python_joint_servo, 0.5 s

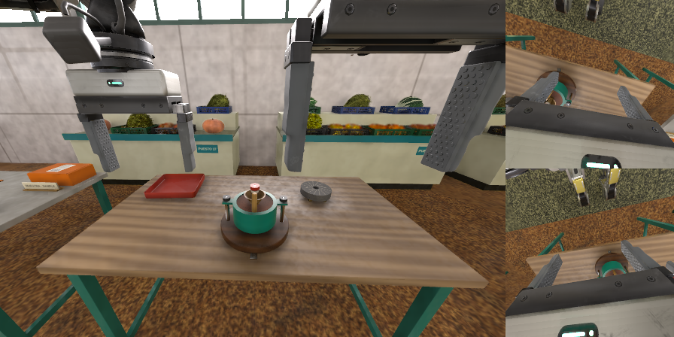R joints 156 30 -102 100 -30 102 -109, 263 -94 424, 0 0 -100, 0 100 0, 110. L joints 149 34 -116 95 -43 98 -127, 371 156 375, 0 0 -100, 0 100 0, 110. Torso joints 377. Base. Head 0 23. Camera 132 0 467, 92 0 -39, 0 -100 0
right.servo_j([2.728, 0.518, -1.786, 1.747, -0.526, 1.784, -1.908])
right.gripper.move(0.110)
left.servo_j([2.603, 0.591, -2.029, 1.651, -0.747, 1.716, -2.221])
left.gripper.move(0.110)
torso.move(0.377)
base.move(0.000, 0.000, 0.000)
head.move(0.000, 0.401)

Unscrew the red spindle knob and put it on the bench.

right.servo_j([2.729, 0.518, -1.786, 1.747, -0.524, 1.785, -1.907])
left.servo_j([2.604, 0.592, -2.028, 1.651, -0.746, 1.717, -2.220])
base.move(0.142, 0.000, -0.002)
